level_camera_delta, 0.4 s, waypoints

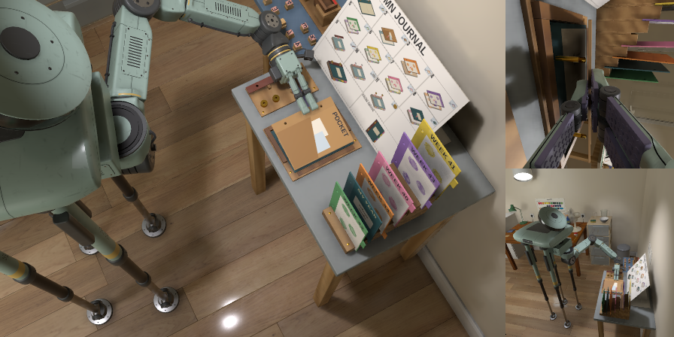R 102 1367 717, 45 25 -86, 12 -97 -22, 2. Base. Camera 2198, -3 93 37, 100 3 0

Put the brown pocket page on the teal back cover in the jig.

R500506499500500499498 B500500500
